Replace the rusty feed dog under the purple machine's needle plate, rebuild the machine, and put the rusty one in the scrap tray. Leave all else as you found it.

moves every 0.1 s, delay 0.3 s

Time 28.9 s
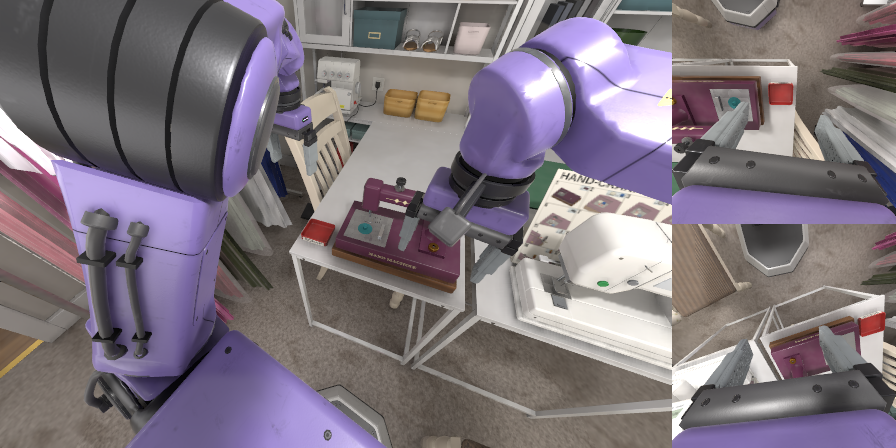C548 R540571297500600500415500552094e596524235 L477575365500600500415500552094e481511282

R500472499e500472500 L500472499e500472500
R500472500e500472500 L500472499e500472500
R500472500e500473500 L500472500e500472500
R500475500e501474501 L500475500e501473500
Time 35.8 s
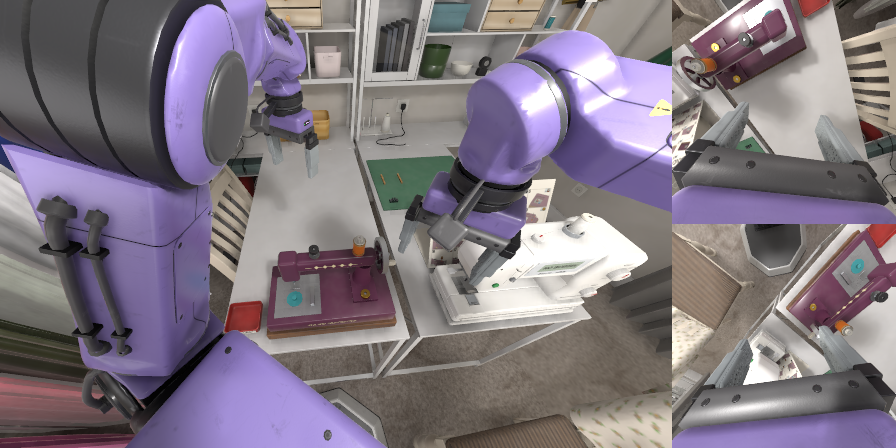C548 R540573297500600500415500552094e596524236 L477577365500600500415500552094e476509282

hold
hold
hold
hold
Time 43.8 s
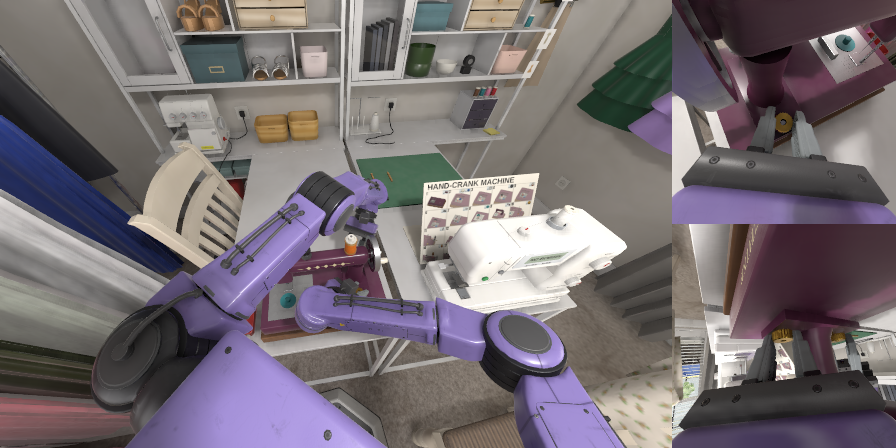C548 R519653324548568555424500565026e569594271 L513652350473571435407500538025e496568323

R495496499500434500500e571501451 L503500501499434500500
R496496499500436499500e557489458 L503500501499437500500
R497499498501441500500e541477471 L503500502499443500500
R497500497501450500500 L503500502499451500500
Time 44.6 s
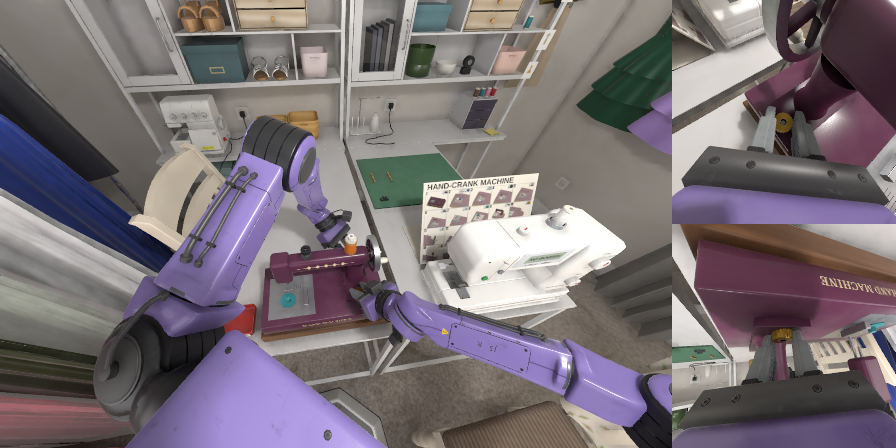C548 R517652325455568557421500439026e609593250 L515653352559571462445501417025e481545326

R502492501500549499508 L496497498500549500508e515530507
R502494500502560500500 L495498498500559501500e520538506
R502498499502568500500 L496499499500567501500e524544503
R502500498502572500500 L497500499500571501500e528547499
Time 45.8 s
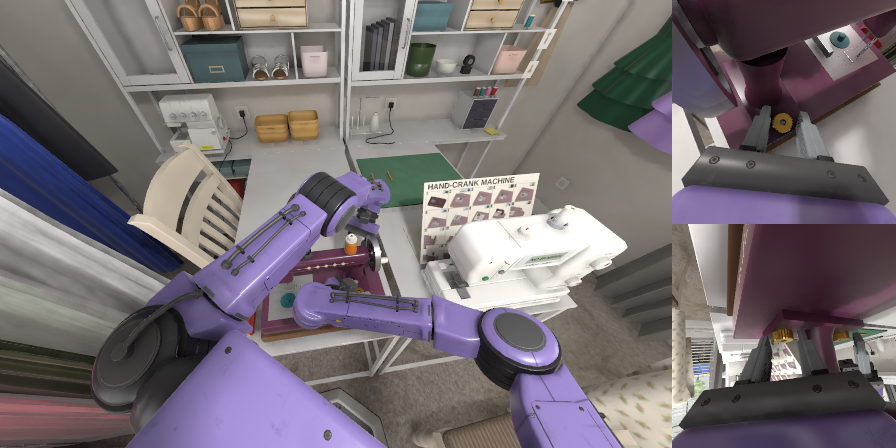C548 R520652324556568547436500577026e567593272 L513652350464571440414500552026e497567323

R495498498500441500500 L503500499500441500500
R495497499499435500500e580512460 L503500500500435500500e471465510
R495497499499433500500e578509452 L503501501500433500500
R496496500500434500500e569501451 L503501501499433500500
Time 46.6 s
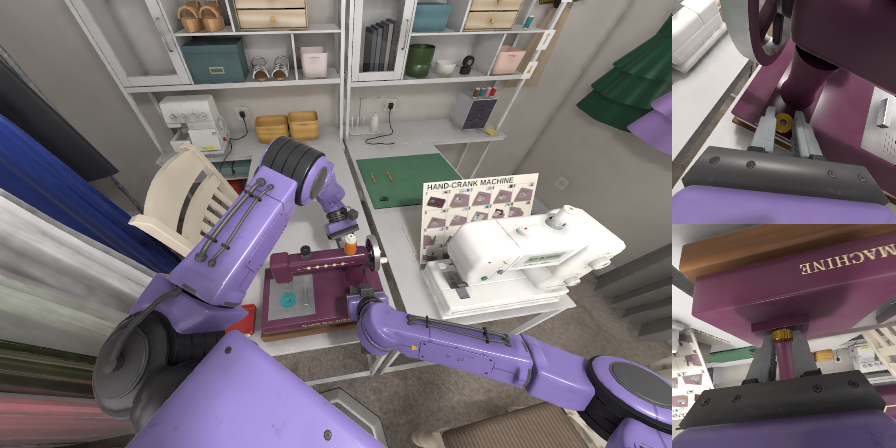C548 R518653326483569570403500477026e600598257 L515652351538571441415501447025e485554328

R500500499501493500511 L501500500499493500512
R501497500501517499500 L499500499499518500500e507511503
R501493501501536499500 L497498499499536500500
R502492501501551500508 L496498498500551500508
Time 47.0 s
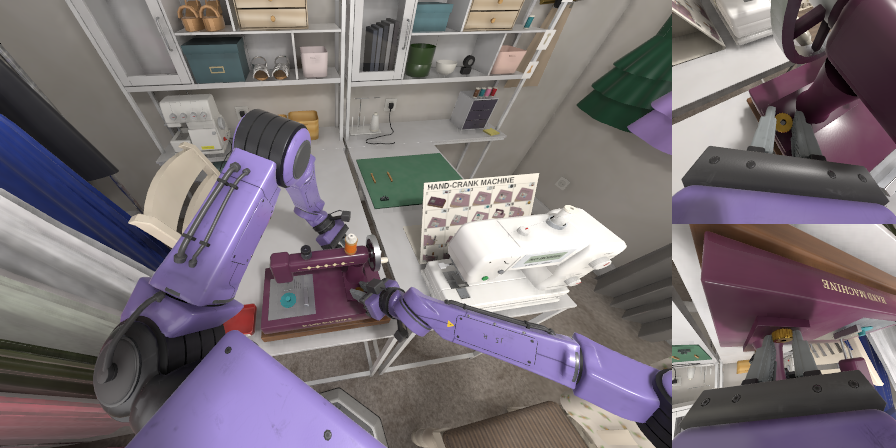C548 R517652325452569554425500434026e610588251 L516652351561571466450501413028e479543326

R502495499501562500500 L496498498500561500500e521540506
R502499498502569500500 L496499498500568501500e527545502
R502501497502573500500 L497500499500572501500e531547497
R503501498502574500492 L497501499500573501492
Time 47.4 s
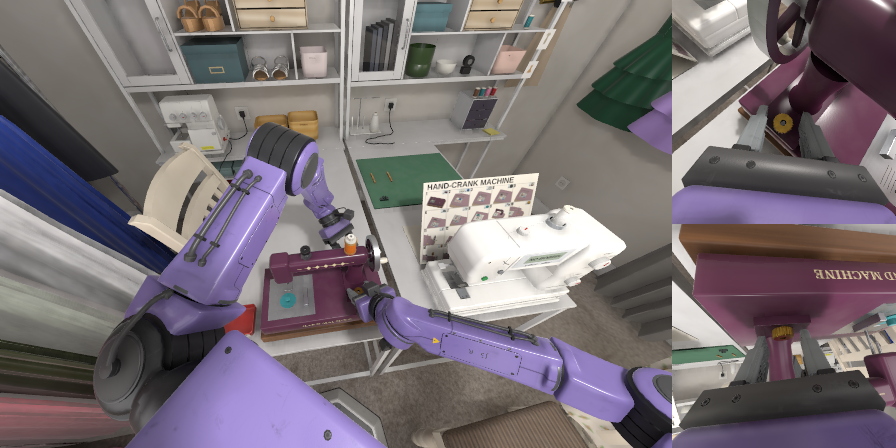C548 R517651325476569568406500467045e606594252 L515652351544571444421501439045e481548327

R505502498501574500500 L496502500500573500500
R504502498501562499500 L497502500500560500500
R502501498500540499500 L499502500500538500500
L500501499500517501500
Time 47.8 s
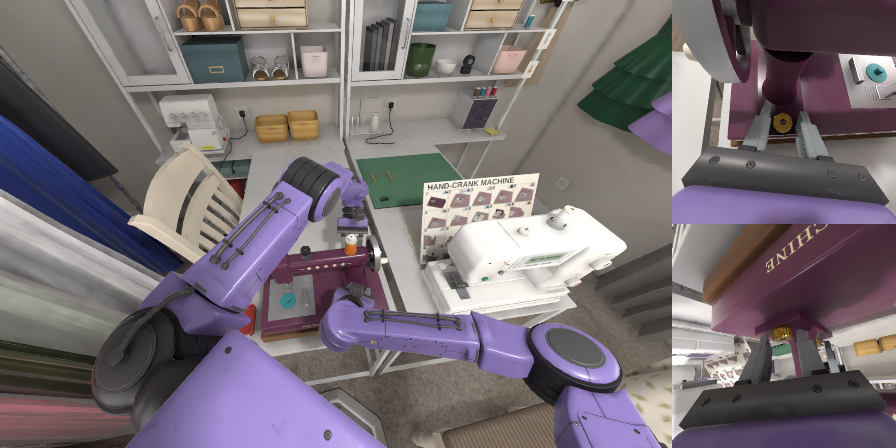C548 R519652324533569565411500545037e584595267 L514652350489571430401500515037e490562326

R500500499500505500500
hold
L500500500500500500500
hold
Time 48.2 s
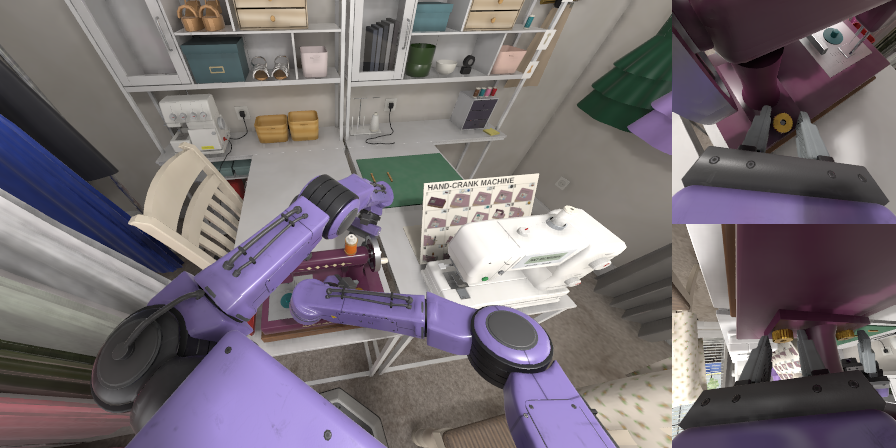C548 R520653324558568544439500580037e564592273 L513653350461571441417500556037e498568322

hold
R499499499500485500463e518504497 L501500499500485500463
R497499498500469500500 L502499499500468499500
R496498499500452500500 L502499500500451499500e475484516
R495497498499443500500 L503499500500443499500
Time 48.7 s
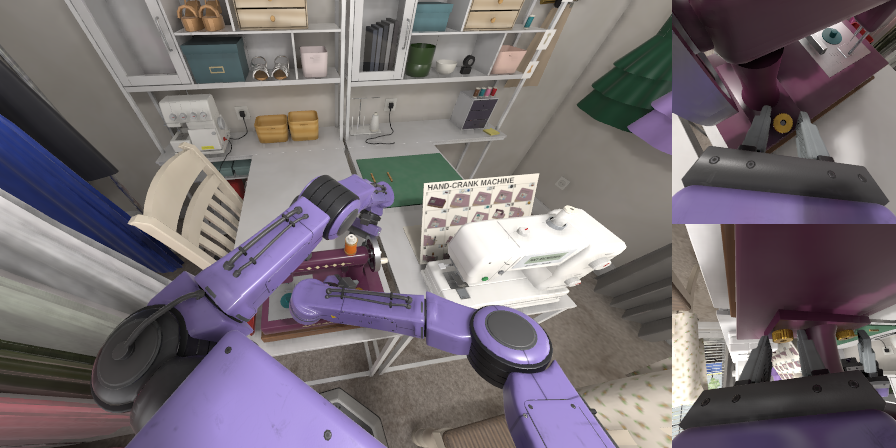C548 R520653324558568544439500579034e564592273 L513653350461571441417500556037e498568322

R495497499499437500500e579513464 L503499501500437500500
R495496499499434500500e580511454 L502500502500434500500
R496496499500434500500e572503451 L502500502500433500500
R496496500500436499500e559490457 L501500502500435500500e476457496
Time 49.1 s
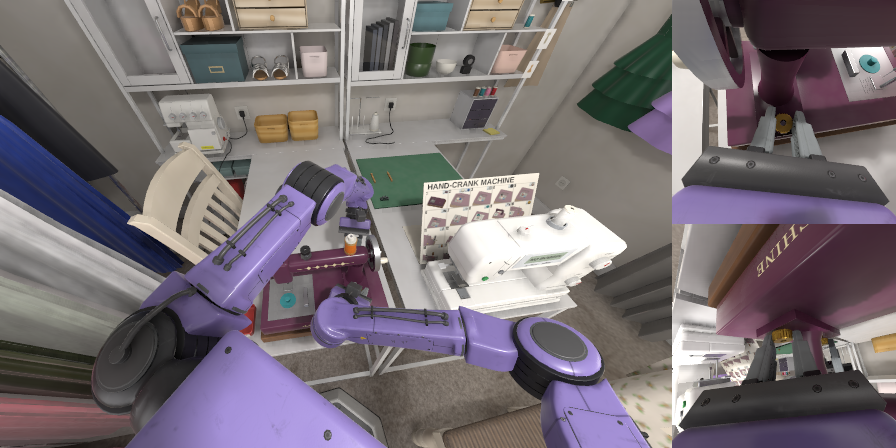C548 R519652325528568568408500538026e579594269 L514652350495571430400500507025e492564326

R497498499501441499500e542478470 L502500503500441500500
R497500498501449500500 L502500503499449500500
R499500498502466500500e513465497 L501500502499466500500
R500500499501486500512 L500500501499484500512
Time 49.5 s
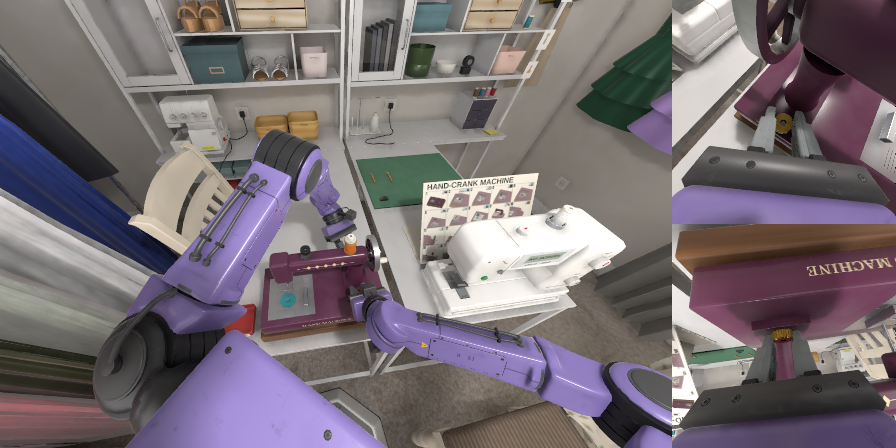C548 R517652326474569567406500465026e603597254 L515652351545571446422501437025e483551328

R501498499500511499500 L498499500499510500500e504506501
R502493501500531499500 L496498499499531500500
R502492501500547499508e478529513 L495497498500548500508
R503494501501560500500e460522529 L496498498500559500500
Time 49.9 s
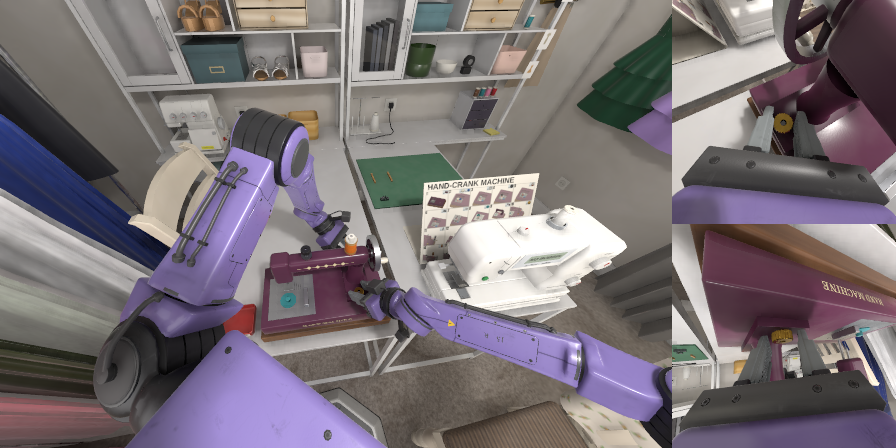C548 R517652325451568555425500434037e610587251 L516652351561571466451501413037e479542325

R502498499501568500500e439512544 L497499498500566500500
R502500498502573500500 L497500499500570501500
R502501497502573500500 L497500499500572501500
R504502498502572499500e410490538 L496501499500570501500e536537486
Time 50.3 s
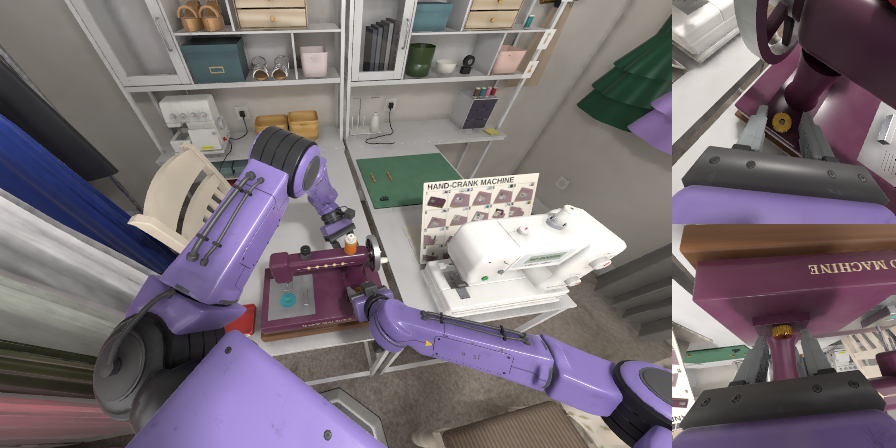C548 R518651325485570570402500479045e604594254 L514651351536571440414501450045e482549328

R505502498501564499492 L497503499500563500492e535527480
R503502498500546499500 L498503499500544500500
R501501498500522500460 L500502499500521500463
R498500498500493500463 L501500499500492500500
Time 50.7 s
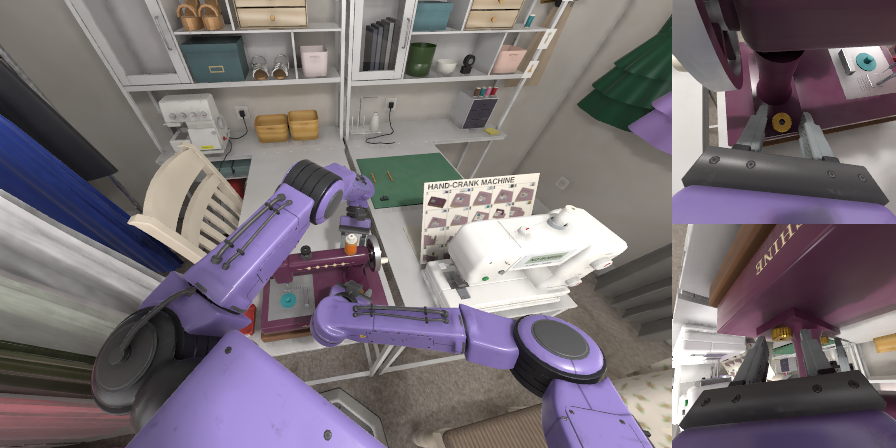C548 R519652325541568560417500556045e579593269 L513651350481571432404500527040e492563326

R497499498500469500500 L502499500500469501500
R496499498500452500500e559506484 L503499500500452500500
R495498498500442500500e572510474 L503500500500442500500
R495497498499436500500e580512462 L503500501500435500500
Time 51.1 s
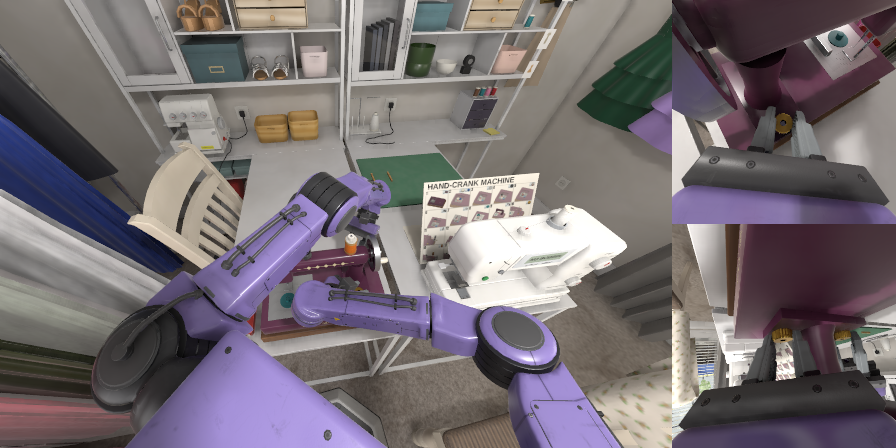C548 R520652324554568550432500573025e566592272 L513652350467571438412501547025e497567322

R495497498499433499500e579508454 L502500502500433500500
R496496499499433499500e571500452 L502500502499433500500e474457500
R496497499500436499500e556487459 L502500503499436500500
R497499498501442500500e538476473 L502500503499441500500
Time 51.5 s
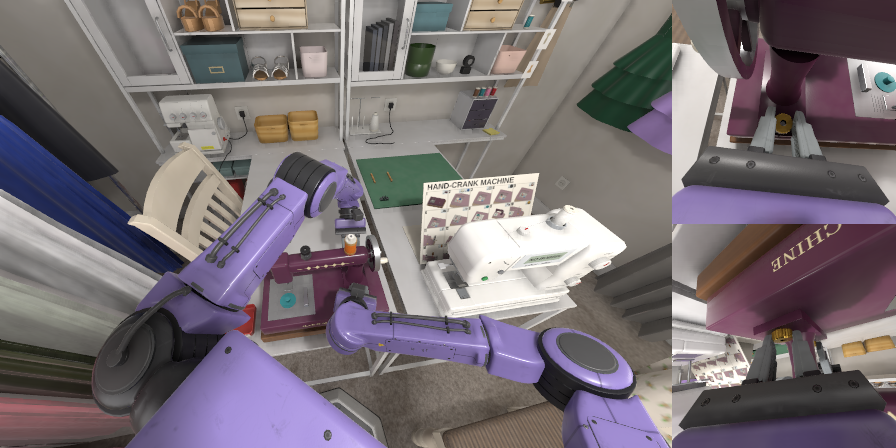C548 R518652325512568572402499517025e587595265 L514652350511571431401501485025e488560328

R498500497501452500500 L502500503499451500500
R499500498502470500500e510467499 L501500502499468500500
R500500499501491500512 L499500501499489500512
R501498499500516499500 L498499500499515500500
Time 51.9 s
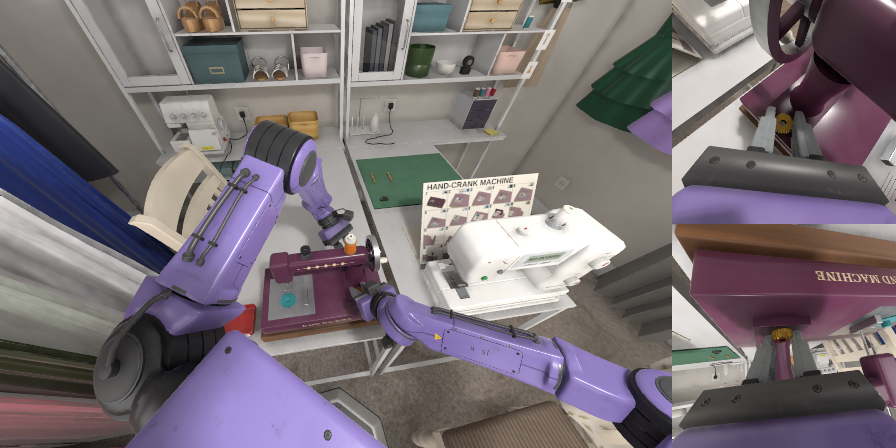C548 R517652326462569561415499448025e607594252 L515652351554571455435501424025e481547327

R502493500500536499500e489527504 L496498499499536500500e511521506
R502492500501552499508e474529517 L496498498500552500508e517532507
R503495500502563500500e454520533 L496498498500562501500e523540506
R502498499502569500500e434507547 L497499498500568501500e526545503
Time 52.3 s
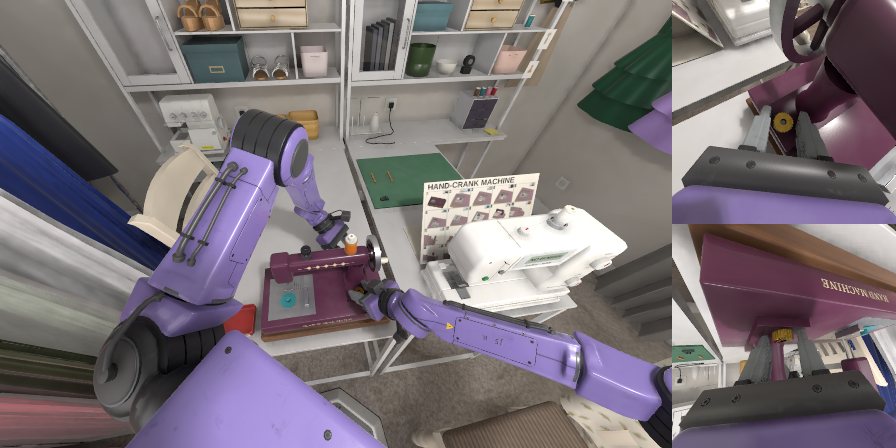C548 R517652324457569558419500441037e609587251 L515652351559571460443501418037e478543326

R502500498502572500500 L497499499500571501500
R503501497501573500500 L496501499500571500500
R504502498501571499500e410491534 L496502499500570500500
R504502498501559499492 L497503499500558500492
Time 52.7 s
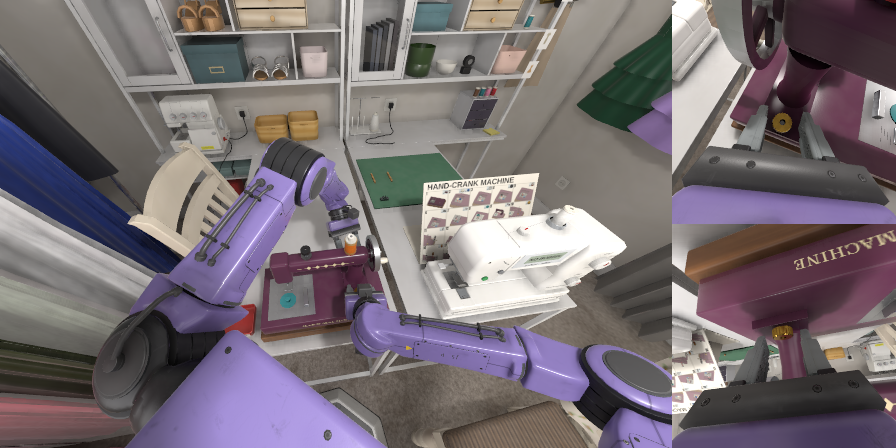C548 R518651325504569572400500505045e597595259 L514651350519571432404501474045e484554328

R502501498500539499500 L499502499500539501500
R500501498500512500460 L501501499500512501460
R498500498500485500463 L502500499500485500463
R497499498500463500500 L502500500500463500500e482491512
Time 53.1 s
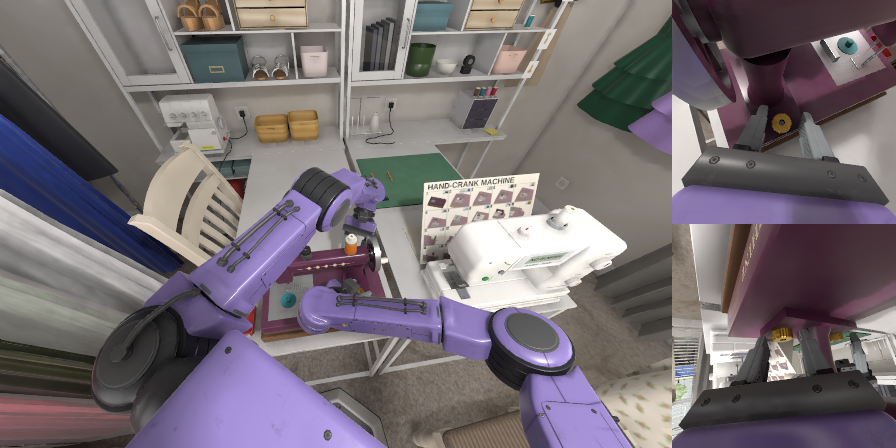C548 R520652324553568551431500572037e570592271 L513652350468571437411501546037e495566324

R495499498500448500500e565508481 L503500500500448500500
R495498498500440500500e575511471 L503500500500439500500
R495497498499435500500e581512459 L503500501500434500500
R495497499499433500500e577506453 L502500502500433500500
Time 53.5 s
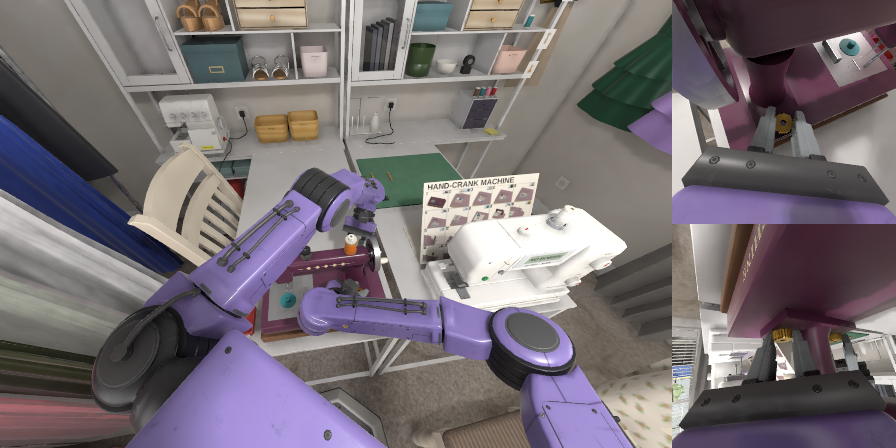C548 R519652325545568558421500561025e570592271 L513652350478571433405500532025e495566324

R496496499499434499500e567497453 L502501502500433500500
R497497499500438499500 L502501503499438500500
R497500498501444500500 L502500503499443500500
R498500498502457500500 L501500502499457500500e486473493
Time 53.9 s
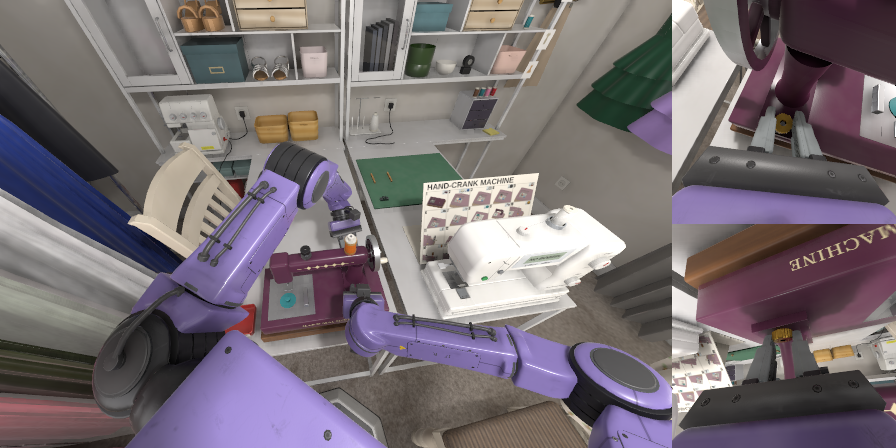C548 R518652326494569572400500492025e595596261 L514652351528571436408501461025e485556328

R499500498502475500500e508472499 L500500502499473500500
R500499499501498500512 L499500500499498500512
R501497500500522499500 L497499499499522500500
R502493500500541499511e485527508 L495498499500541500520
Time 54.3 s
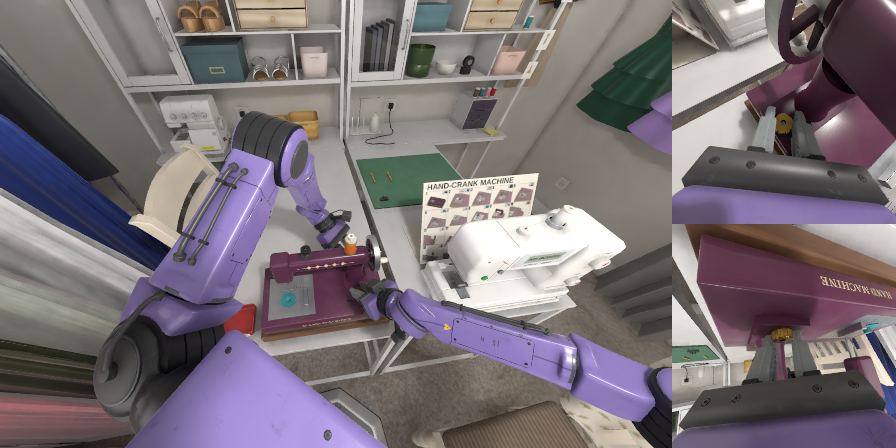C548 R517652325453569556423499437025e609589251 L516652351560571463447501415025e478543327

R502493500501556499500e468526523 L495498498500555500500e519535507
R502496499502565500500e448516538 L496499499500564501500e525542505
R502499498502571500500e428504549 L497500498500569501500e530547502
R502500497502573500500 L498500499500572501500
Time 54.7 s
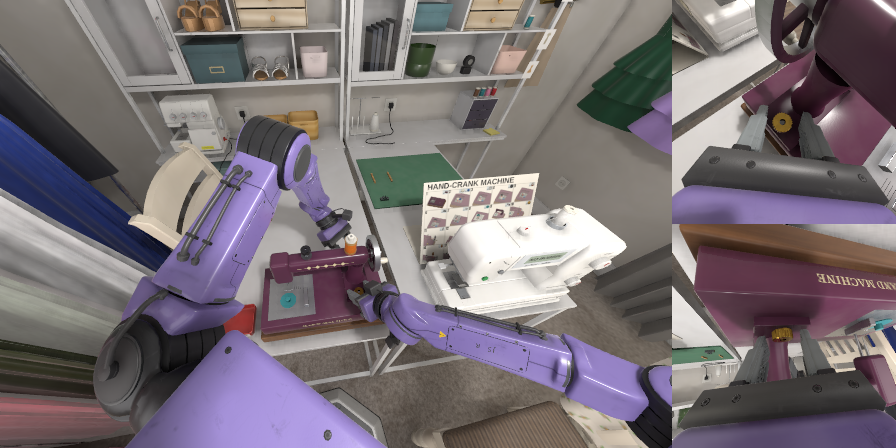C548 R517651325468570564410500456045e608590252 L515652351550571450429501430045e479545327

R503501497501572500500 L497501499500571500500
R504502498501569499492e412492530 L496502500500568500492
R503502498501553499500 L497502500500552500500
R502501499500532499463 L499502499500532501463
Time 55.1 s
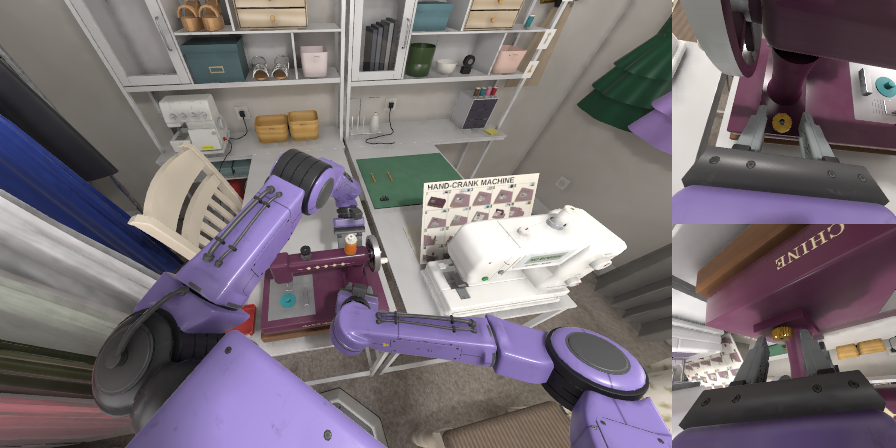C548 R519651325523569569405500532045e589593265 L514651350500571430400501500045e487559328

R500500498500503500500 L501501499500503501500
R498500498500478500500 L501500499500478501500
R496499498500458500500 L502500499500457500500
R495498498500445500500e568508479 L503500500500445500500e473478514
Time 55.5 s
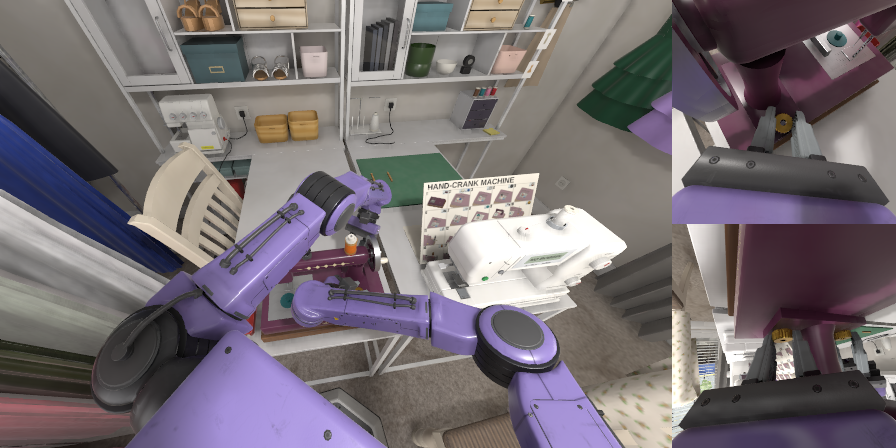C548 R520652324557568546437500578025e565591273 L513652350463571440415501553025e497567323

R495498498499437500500e579511467 L503501500500437500500
R495497498499434499500e583511456 L503501501500433500500
R495496499499433499500e575504452 L502501501500432500500
R496496499500435499500e562494455 L502501502500434500500
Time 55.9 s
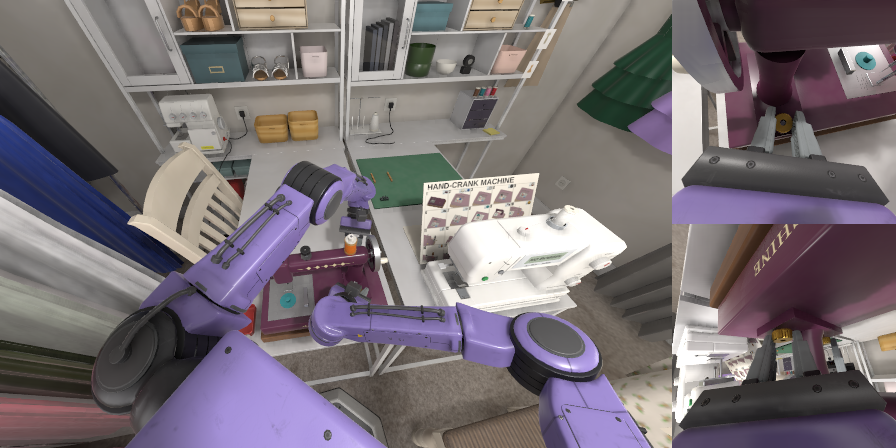C548 R519652325531568567409500542025e577592270 L514652350492571430401500511025e491564326

R497498499500440499500e547480466 L502501502499439500500
R497500497501446500500 L503501502499446500500
R499500498501462500500e514463496 L502501502499461500500
L501501501
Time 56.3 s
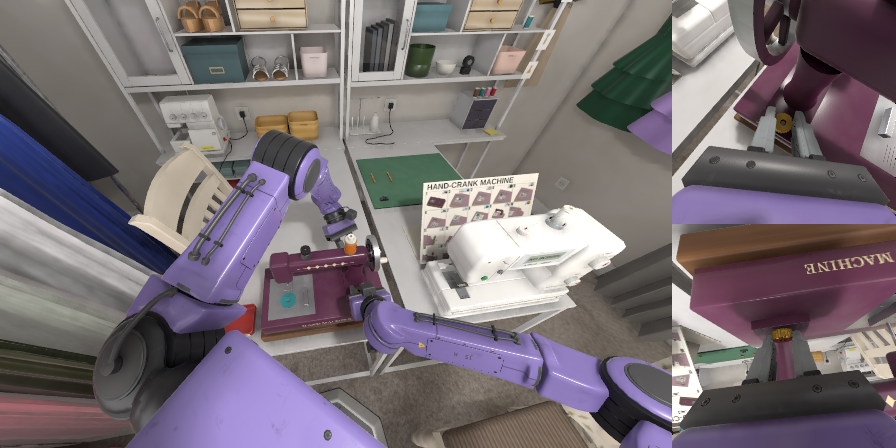C548 R517652326477569568405499469025e602595256 L515652351543571444420501440025e482551328

hold
hold
hold
R501498500500516499512 L499500499499516500512e507510503
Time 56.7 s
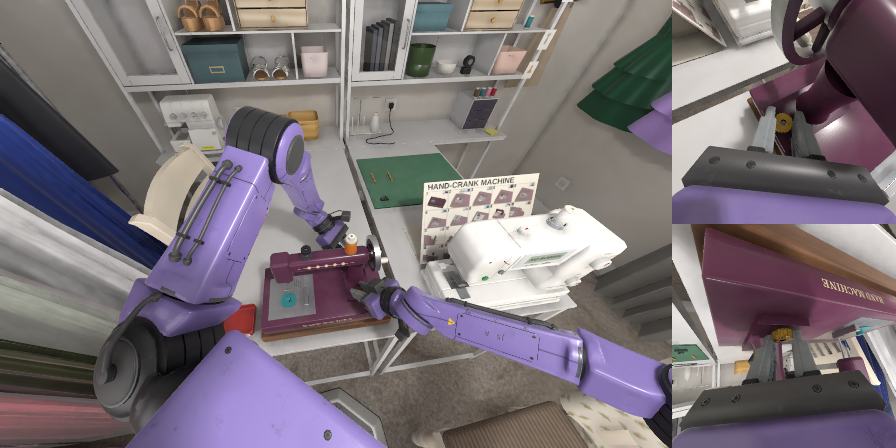C548 R517652325451569554425499433025e609585252 L516652351562571466451501413025e477542326

R502495500500533499500 L497499499499533500500
R503493500501550499520 L496498499500550500508
R503494498502561500500e458520531 L496498498500560501500e522538506
R503495497502567501500e439509543 L497498497500567501500e528544502
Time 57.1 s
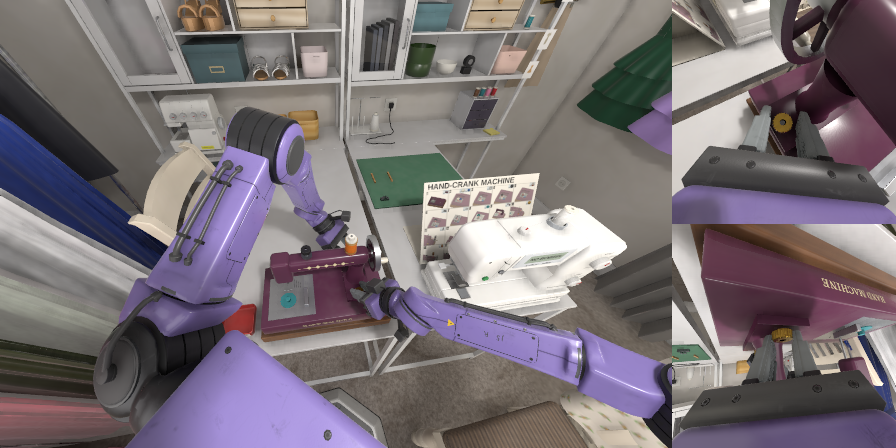C548 R517652325456569557421500439025e609585251 L516652351559571462445501417037e477542326

R503496496502571502500e422499548 L499498496500571501500
R503500495502572502500e413494544 L499500498500571501500
R503503499501571501500e410493535 L496503500500570500500
R502503500501562500492 L495504501500561500492
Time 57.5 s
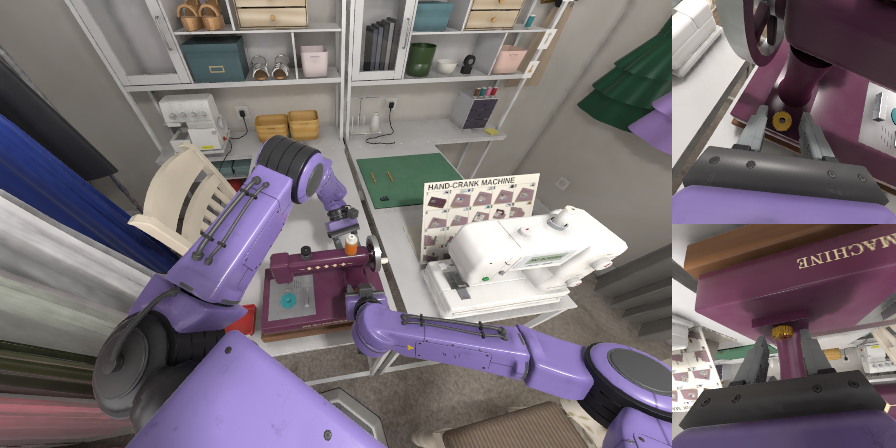C548 R519651325503569572400502502045e598593259 L514651350522571433405501470045e483553328

R502502499500543500500 L497503500500542500500
R500500497500518500463 L500501499500517500463
R499499497500489500500 L502500498500490500500
R497499498500467500500e539504492 L502499499500467500500
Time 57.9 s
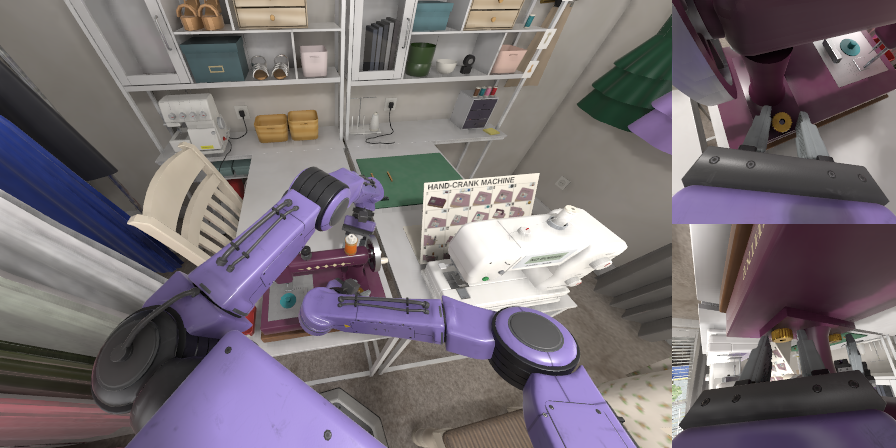C548 R520652324552568551429500571037e571591271 L513652350469571437410501544037e494566324

R495498498500450500500 L503499499500451500500
R495498498500441500500e575510473 L503499499500441500500
R495497498500435500500e581510462 L503500500500435500500e469464510
R495496498500433499500e579507454 L502500501499433500500
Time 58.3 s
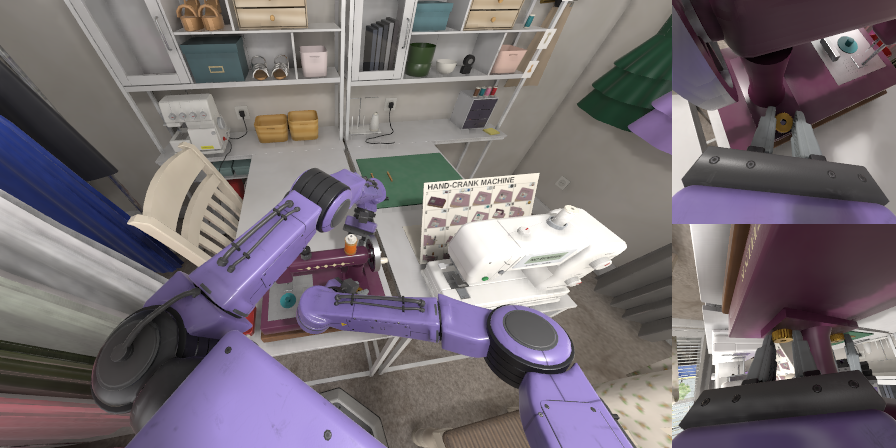C548 R519652324546568557423500563025e569591272 L513652350476571434406501535025e495566324

R496496499500433499500e570499452 L502500501499433500500
R496497499500437499500e555487460 L502500502499436500500
R497499498500443499500e537474474 L503500502499442500500
R498500497501454500500 L502500502499453500500
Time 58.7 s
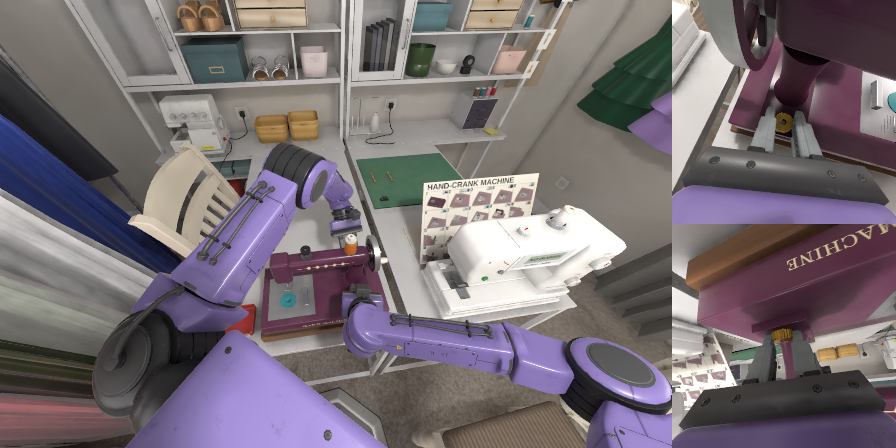C548 R518652325497569573400499496025e594594262 L514652351526571435407501464025e485556329

R499500498502471500500 L501500501499471500500
R500499499501492500512 L500500500499492500512
R501497499501518499500 L498499499499518500500e508511502
R502493500500537499511 L497498499499537500507
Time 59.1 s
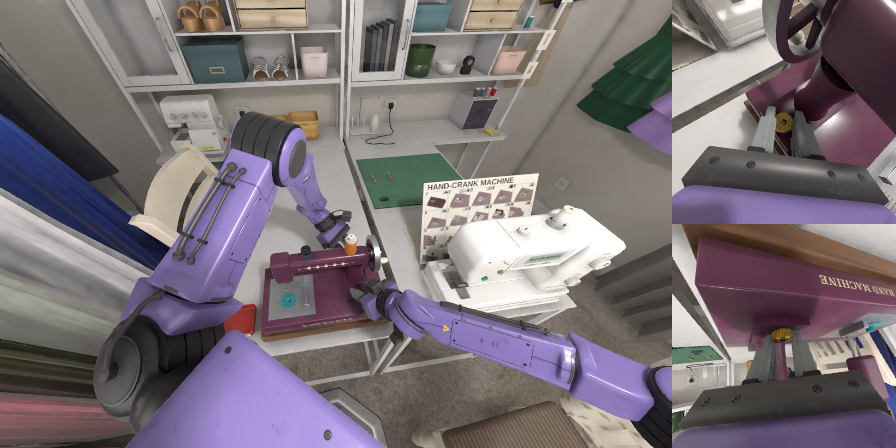C548 R517652325454569556422499438025e609589251 L516652351560571463446502416025e477544327

R502493500501553499500e472528519 L496497498499553501500
R502495500502563500500e453518535 L496498498500562501500
R501499498502570500500e431507548 L496499499500569501500
R501499497502573500500 L497500499500572500500
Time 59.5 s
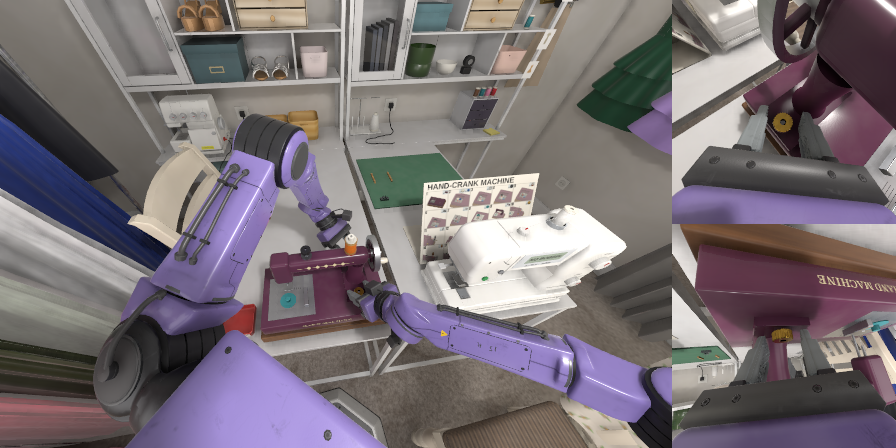C548 R517651325466570563412500453045e608590251 L515652351552571452431501428044e478545327

R503500497502573499500 L497501499500571500500
R504501498501571499492e412491532 L497503499500569500492
R504502498501557499500 L497503499500556501500
R502501498500537500464 L499502499500537501460
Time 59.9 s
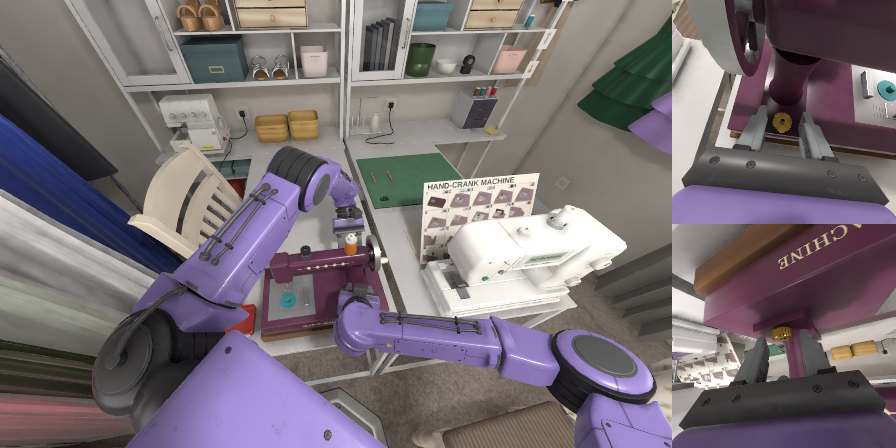C548 R519651325520569570404500528045e590594264 L514651350503571430400501496044e486558328

R500501498500508500500 L501500499500509500463
R498500498500482500500 L501500499500482500500e493497505
R496500498500461500500 L502500499500460500500
R495499498500447500500e564508481 L503500499500447500500
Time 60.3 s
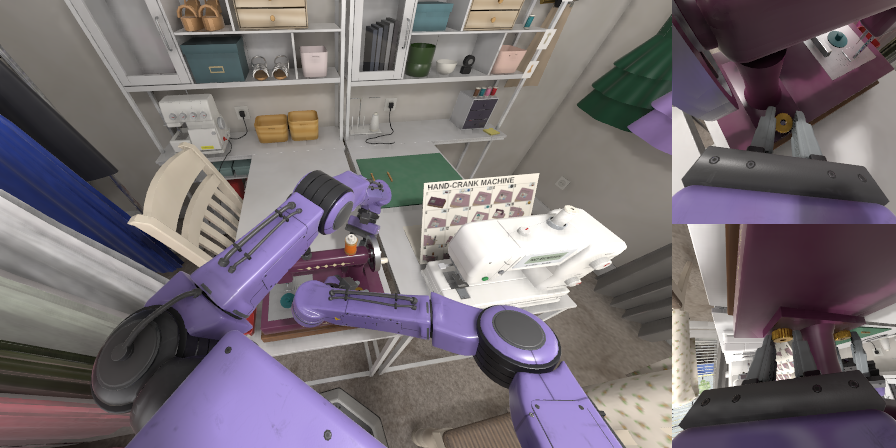C548 R520652324557568546437500578025e566591272 L513652350463571440415500553025e496567324

R494498498500439500500e576511470 L503500500500439500500
R495498498499434500500e581512458 L503500501500434500500
R495497498499433499500e577506452 L502500501500433500500
R496497499499434499500e565495454 L502501502499434500500
